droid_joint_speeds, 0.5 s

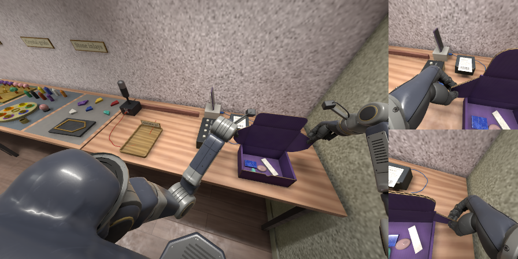R joints 24 73 -43 53 46 -83 23, 683 -210 192, -14 24 -96, 98 -9 -17, 0, tips 14 39 123, 22 50 124, 6 53 125, -10 42 56, -22 41 51. L joints -18 31 1 102 -15 -87 67, 582 82 171, 37 -46 -81, -73 -68 4, 0, tips 14 -39 124, 23 -50 126, 4 -52 125, -10 -43 56, -22 -42 51. Torso joints 562. Base. Head 30 44. Camera 105 40 627, 62 36 -70, 50 -87 0

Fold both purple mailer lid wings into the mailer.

[-0.12, 0.05, -0.05, 0.00, -0.24, -0.32, 0.72, 1.00, 0.000, 0.000, 0.000, 0.000, 0.002, 0.003, -0.001, -0.002, -0.002, -0.002, 0.001, -0.001, 0.000, 0.000, 0.000, -0.29, 0.09, -0.08, -0.13, -0.57, -0.28, 0.75, 1.00, 0.000, 0.000, 0.000, 0.000, 0.000, 0.000, 0.001, -0.005, 0.003, 0.000, 0.000, 0.000, 0.000, 0.000, 0.000, 0.000, 0.000, 0.000, 0.000, 0.00, 0.00]
